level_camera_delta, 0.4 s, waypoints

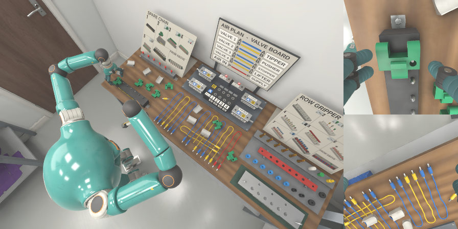R -188 817 252, 0 100 0, -47 0 88, 126, tips 0 -75 146, 12 74 147, -12 74 147. L -438 965 646, -1 100 -2, 72 2 70, 67, tips 0 43 145, 12 -42 147, -12 -42 147. Base. Camera 1905, -5 93 36, 100 6 0

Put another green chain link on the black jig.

R500500500 L528486501500567498501t500500500i500499500m500499500
